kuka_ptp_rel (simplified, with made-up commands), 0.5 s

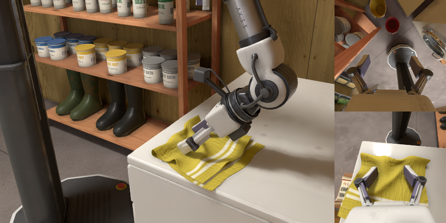R joints 80 38 55 3 -74 -7, 346 -513 863, -59 44 -68, 60 80 1, 77. L joints 115 0 95 0 -20 0, 564 247 987, 0 0 -100, 0 -100 0, 96. Torso joints 845. Camera 214 -1146 1252, 12 89 -44, 99 -16 -4

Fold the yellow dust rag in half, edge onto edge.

R: PTP_REL {A1 2.65, A2 -2.76, A3 5.61, A4 -15.02, A5 5.99, A6 -4.99}
R: GRIP(74.9)
